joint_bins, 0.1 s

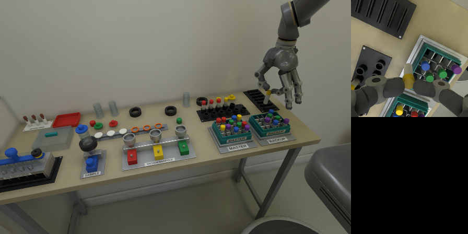R joints -66 23 -66 121 12 60 124, 488 68 141, 1 1 -100, -92 -40 -1, 10, tips 0 -19 158, 30 100 173, 0 15 160, -30 100 173. Torso joints 722. Base. Camera -103 547 554, 77 -12 -62, -18 -98 -4

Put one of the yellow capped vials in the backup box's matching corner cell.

126 123 124 135 126 123 128 0 128 128 128 128 128 128 128 128 128 128 128 128 128 128 128 128
